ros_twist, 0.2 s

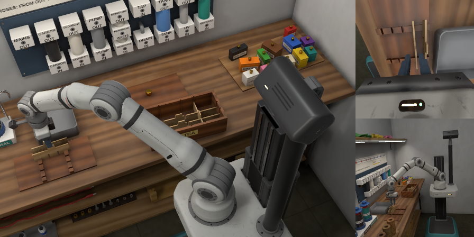R 521 -476 100, -1 0 -100, -1 -100 0, 19. Base. Camera 404 638 1463, -21 -59 -78, -92 38 -3

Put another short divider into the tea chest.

twist: {linear: {x: -0.004, y: -0.002, z: -0.081}, angular: {x: 0.00, y: 0.00, z: 0.00}}
gripper: {position: 0.019}
cmd_vel: {linear: {x: 0.000, y: 0.000}, angular: {z: 0.00}}
